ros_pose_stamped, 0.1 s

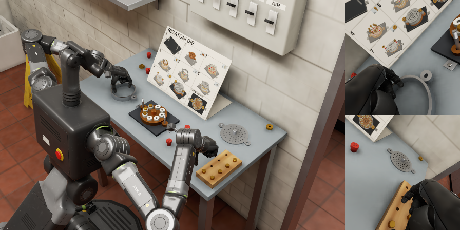R 354 -380 96, 0 0 -100, 100 7 0, 36, tips 15 11 124, 15 82 126, 6 43 74, -10 40 66, -21 39 60. L 432 233 47, 3 -1 -100, -97 25 -3, 40, tips 15 -9 125, 16 -84 126, 7 -44 74, -10 -40 66, -21 -39 59. Base. Camera -430 -1054 1245, 51 54 -67, 73 -68 0
right_pose: {position: {x: 0.3545, y: -0.3803, z: 0.0962}, orientation: {x: -0.683, y: -0.730, z: -0.003, w: 0.000}}
right_gripper: {position: 0.0364}
right_thumb: {thumb_x: 0.0147, thumb_y: 0.0111, thumb_z: 0.1244}
right_index: {index_x: 0.0147, index_y: 0.0817, index_z: 0.1258}
right_middle: {middle_x: 0.0065, middle_y: 0.0433, middle_z: 0.0740}
right_ring: {ring_x: -0.0100, ring_y: 0.0401, ring_z: 0.0656}
right_little: {little_x: -0.0214, little_y: 0.0391, little_z: 0.0597}
left_pose: {position: {x: 0.4315, y: 0.2329, z: 0.0471}, orientation: {x: -0.611, y: 0.791, z: -0.012, w: 0.009}}
left_gripper: {position: 0.0395}
left_thumb: {thumb_x: 0.0153, thumb_y: -0.0093, thumb_z: 0.1246}
left_index: {index_x: 0.0156, index_y: -0.0839, index_z: 0.1256}
left_middle: {middle_x: 0.0065, middle_y: -0.0438, middle_z: 0.0740}
left_ring: {ring_x: -0.0096, ring_y: -0.0402, ring_z: 0.0658}
left_little: {little_x: -0.0210, little_y: -0.0390, little_z: 0.0593}
base: {forward: 0.0000, left: 0.0000, turn_left: 0.000}

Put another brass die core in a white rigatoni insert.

right_pose: {position: {x: 0.3524, y: -0.3940, z: 0.0821}, orientation: {x: -0.686, y: -0.728, z: -0.003, w: 0.000}}
right_gripper: {position: 0.0369}
right_thumb: {thumb_x: 0.0148, thumb_y: 0.0106, thumb_z: 0.1243}
right_index: {index_x: 0.0147, index_y: 0.0816, index_z: 0.1257}
right_middle: {middle_x: 0.0065, middle_y: 0.0437, middle_z: 0.0733}
right_ring: {ring_x: -0.0100, ring_y: 0.0402, ring_z: 0.0657}
right_little: {little_x: -0.0208, little_y: 0.0390, little_z: 0.0588}
left_pose: {position: {x: 0.4315, y: 0.2329, z: 0.0469}, orientation: {x: -0.611, y: 0.791, z: -0.012, w: 0.008}}
left_gripper: {position: 0.0399}
left_thumb: {thumb_x: 0.0153, thumb_y: -0.0086, thumb_z: 0.1245}
left_index: {index_x: 0.0156, index_y: -0.0841, index_z: 0.1256}
left_middle: {middle_x: 0.0067, middle_y: -0.0437, middle_z: 0.0736}
left_ring: {ring_x: -0.0097, ring_y: -0.0402, ring_z: 0.0659}
left_little: {little_x: -0.0209, little_y: -0.0397, little_z: 0.0585}
base: {forward: -0.0001, left: 0.0000, turn_left: 0.000}
